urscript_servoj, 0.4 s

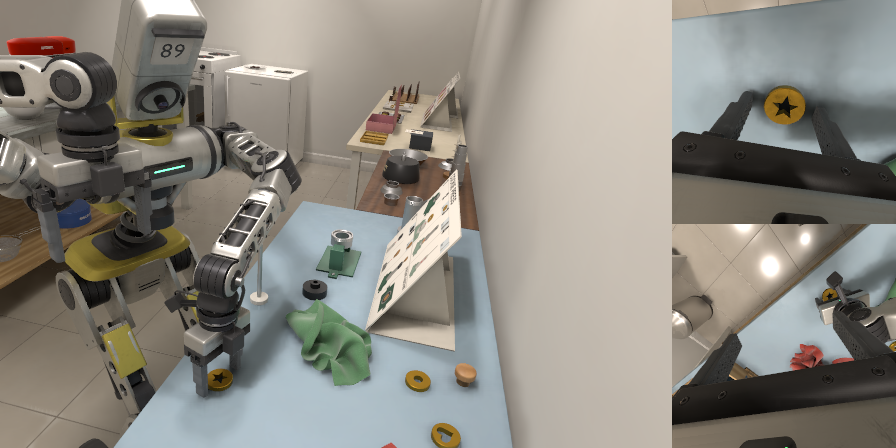R joints -18 134 41 100 -47 95 -145, 375 -277 315, 0 0 -100, 0 100 0, 110. L joints 97 -19 -115 54 113 -72 75, 445 -141 17, -1 0 -100, -12 99 0, 72. Torso joints 309. Base. Camera 955 -539 633, -53 73 -43, 78 62 9
servoj([-0.3172, 2.3372, 0.7104, 1.7420, -0.8129, 1.6647, -2.5325]) # right
rq_move(0) # right
servoj([1.6898, -0.3292, -2.0122, 0.9415, 1.9659, -1.2596, 1.3066]) # left
rq_move(88) # left
set_torso([0.309])
set_base([0.000, 0.000, 0.0000])

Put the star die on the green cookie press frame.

servoj([1.6887, -0.3264, -2.0140, 0.9464, 1.9622, -1.2557, 1.3076]) # left
rq_move(181) # left
set_base([0.000, 0.000, -0.0001])
